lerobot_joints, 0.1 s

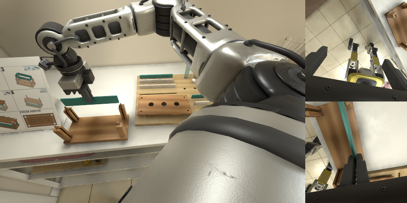R joints 99 34 -102 94 -83 83 13, 470 -138 1009, 0 0 -100, 71 -70 0, 4. L joints 145 40 -112 101 132 -98 56, 365 171 1254, 0 0 -100, 0 -100 0, 110. Torso joints 461. Base. Head -49 48. Camera 91 -60 1332, 44 -51 -74, -76 -65 0
{"right_j1.pos": 98.9, "right_j2.pos": 34.0, "right_j3.pos": -101.6, "right_j4.pos": 94.2, "right_j5.pos": -83.2, "right_j6.pos": 83.0, "right_j7.pos": 13.4, "right_grip.pos": 3, "left_j1.pos": 144.7, "left_j2.pos": 39.7, "left_j3.pos": -111.9, "left_j4.pos": 100.8, "left_j5.pos": 132.5, "left_j6.pos": -98.3, "left_j7.pos": 56.2, "left_grip.pos": 100, "t1.pos": 461.3, "forward.pos": 0.0, "left.pos": 0.0, "turn_left.pos": 0.0, "pan.pos": -49.2, "tilt.pos": 48.1}

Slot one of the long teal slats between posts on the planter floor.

{"right_j1.pos": 99.4, "right_j2.pos": 33.8, "right_j3.pos": -103.2, "right_j4.pos": 94.2, "right_j5.pos": -82.8, "right_j6.pos": 81.6, "right_j7.pos": 13.3, "right_grip.pos": 0, "left_j1.pos": 144.7, "left_j2.pos": 39.7, "left_j3.pos": -112.0, "left_j4.pos": 101.0, "left_j5.pos": 132.4, "left_j6.pos": -98.2, "left_j7.pos": 56.2, "left_grip.pos": 100, "t1.pos": 462.3, "forward.pos": 0.0, "left.pos": 0.0, "turn_left.pos": 0.0, "pan.pos": -49.2, "tilt.pos": 48.1}
